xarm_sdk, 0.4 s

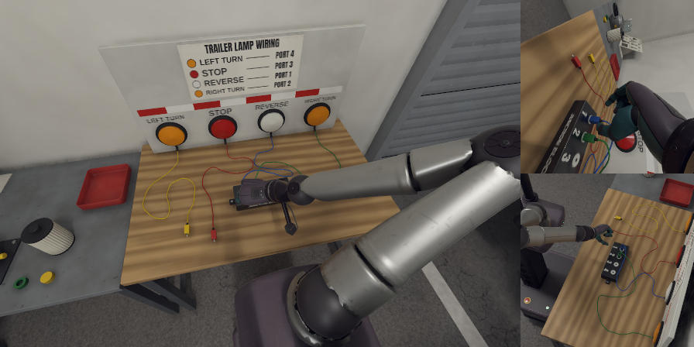R 417 91 126, 60 3 -80, 4 100 7, 24, tips 15 20 124, 15 74 125, 6 43 74, -10 40 66, -21 39 59. Base. Camera 15 137 759, 60 -13 -79, -21 -98 0
arm.set_servo_cartesian([417.1, 90.9, 126.1, 175.2, 36.6, 174.9])
arm.set_gripper_position(215)
arm.move_thumb(15.0, 19.6, 124.0)
arm.move_index(15.3, 74.4, 125.4)
arm.move_middle(6.4, 43.2, 73.8)
arm.move_ring(-9.8, 40.0, 66.3)
arm.move_little(-21.1, 39.2, 59.4)
base.move(0.0, 0.0, 0.0)

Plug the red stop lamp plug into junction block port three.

arm.set_servo_cartesian([394.0, 131.4, 139.6, 177.1, 17.7, 176.9])
arm.set_gripper_position(213)
arm.move_thumb(15.6, 19.2, 124.0)
arm.move_index(15.2, 73.8, 125.3)
arm.move_middle(6.3, 43.1, 73.9)
arm.move_ring(-9.8, 40.0, 66.4)
arm.move_little(-20.9, 39.8, 58.5)
base.move(0.0, 0.1, 0.0)
